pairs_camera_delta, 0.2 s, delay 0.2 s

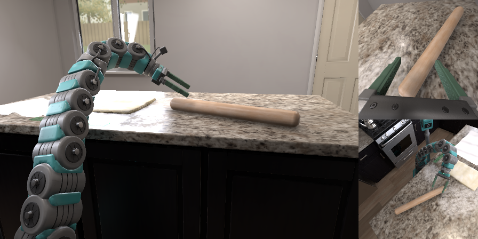R 27 -115 944, 84 50 18, -8 45 -89, 80. Camera 1150, -1 -96 -27

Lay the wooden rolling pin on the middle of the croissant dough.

position x=+27 y=+32 z=-2 rotation rx=+1.3 ry=+5.0 rz=+2.5
